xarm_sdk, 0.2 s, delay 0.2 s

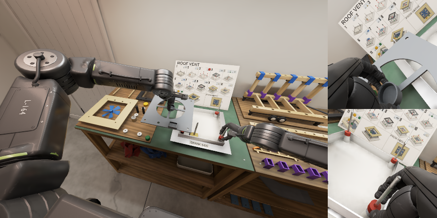R 501 -176 85, 3 26 -97, 100 1 3, 17, tips 12 22 105, 19 53 106, 6 51 105, -9 36 47, -18 35 42. L 535 97 187, -1 0 -100, -100 -1 1, 30, tips 13 -17 104, 20 -61 105, 5 -59 105, -9 -36 47, -18 -35 43. Base. Camera 135 21 542, 71 19 -68, 26 -97 0
right.set_servo_cartesian([500.9, -176.5, 85.0, 178.2, -15.0, 90.9])
right.set_gripper_position(181)
right.move_thumb(12.1, 22.3, 104.9)
right.move_index(19.3, 52.8, 105.6)
right.move_middle(5.6, 51.4, 105.0)
right.move_ring(-8.5, 35.9, 46.7)
right.move_little(-18.2, 35.1, 42.5)
left.set_servo_cartesian([534.5, 97.0, 186.9, 179.6, 0.1, -89.6])
left.set_gripper_position(321)
left.move_thumb(12.7, -17.1, 104.4)
left.move_index(20.0, -61.0, 105.3)
left.move_middle(5.4, -59.4, 105.2)
left.move_ring(-8.8, -36.1, 46.8)
left.move_little(-18.4, -34.8, 42.5)
base.move(0.0, 0.0, 0.0)

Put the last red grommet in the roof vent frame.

right.set_servo_cartesian([503.1, -200.9, 177.9, 177.9, -13.5, 94.0])
right.set_gripper_position(305)
right.move_thumb(13.0, 18.4, 105.0)
right.move_index(19.3, 59.8, 105.6)
right.move_middle(5.6, 59.4, 105.0)
right.move_ring(-8.4, 34.0, 51.5)
right.move_little(-18.3, 33.9, 45.6)
left.set_servo_cartesian([574.4, -1.0, 188.7, 179.8, -0.1, -89.4])
left.set_gripper_position(168)
left.move_thumb(17.1, -53.2, 89.4)
left.move_index(17.2, -40.1, 99.3)
left.move_middle(5.0, -43.6, 99.0)
left.move_ring(-9.0, -36.4, 46.8)
left.move_little(-18.1, -34.8, 42.4)
base.move(0.1, 0.1, 0.0)
